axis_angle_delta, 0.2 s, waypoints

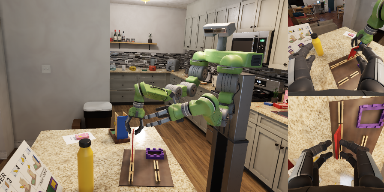R 623 149 1114, 16 4 -99, -97 19 -16, 19, tips 18 -18 146, 18 17 146, -18 18 146, -18 -18 146. L 567 393 1288, 74 -55 -38, -60 -80 0, 120, tips 19 68 147, 18 -68 147, -18 -68 147, -18 68 147. Base. Camera 811 1318 1620, -20 -95 -24, -98 19 4

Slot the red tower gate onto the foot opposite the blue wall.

right position: 0.0 0.0 -0.8; rotation: 0.80 -0.54 -0.26 0.1; gripper: 1.5; thumb: 0.0 0.2 0.0; index: 0.0 -0.1 0.0; middle: 0.0 -0.2 0.0; ring: 0.0 0.2 0.0
left position: 0.0 0.0 0.0; gripper: 12.0; thumb: 0.0 0.0 0.0; index: 0.0 0.0 0.0; middle: 0.0 0.0 0.0; ring: 0.0 0.0 0.0
base: 0.0 0.0 0.0
